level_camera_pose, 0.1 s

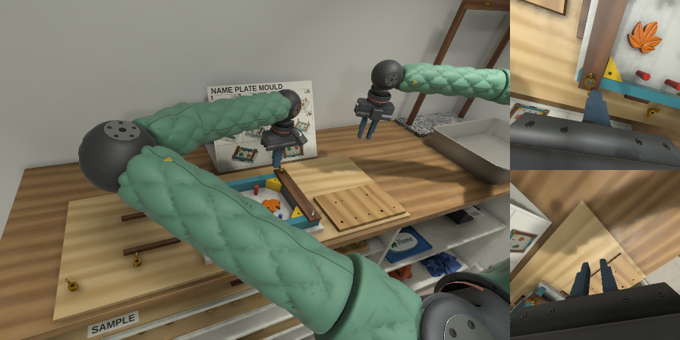R 422 467 860, 0 100 0, 99 0 -13, 19. L 120 549 767, 0 100 -1, -90 0 -43, 0. Camera 647, 6 60 80, 100 -9 0
R605617465500600500599500487019 L530637442500600499410500457000

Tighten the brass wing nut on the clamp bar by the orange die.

L530637441500600500410500457001
